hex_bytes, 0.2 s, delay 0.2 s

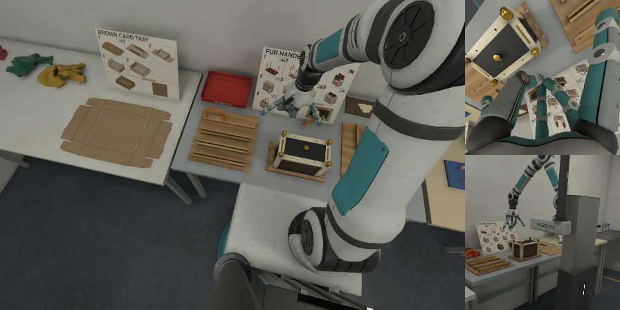R 226 682 470, -1 100 1, 22 0 98, 2, tips 0 -7 145, 105 -34 136, 7 6 146, -7 7 146, -106 -35 135. Base. Camera 938, 0 92 39, 100 0 0

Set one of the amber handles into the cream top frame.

66E78785E800800800FFF8008617BE7F481280C7D47BC7B38357B57D381C80A819800800800
